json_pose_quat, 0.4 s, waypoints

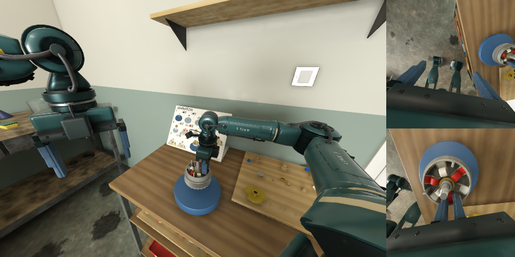R 436 -293 146, 0 2 -100, 61 -80 -2, 13. L 416 24 332, 0 0 -100, 0 -100 0, 110. Base. Head -30 25. Camera 109 -46 518, 79 -45 -42, -50 -87 0
{"right": {"position": [0.436, -0.293, 0.146], "rotation": [0.010, -0.948, -0.319, -0.002], "gripper": 0.013}, "left": {"position": [0.416, 0.024, 0.332], "rotation": [0.000, 1.000, 0.000, 0.000], "gripper": 0.110}, "base": [0.000, 0.000, 0.000], "head": [-0.524, 0.435]}

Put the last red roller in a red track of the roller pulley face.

{"right": {"position": [0.436, -0.293, 0.142], "rotation": [0.010, -0.948, -0.319, -0.003], "gripper": 0.008}, "head": [-0.523, 0.435]}
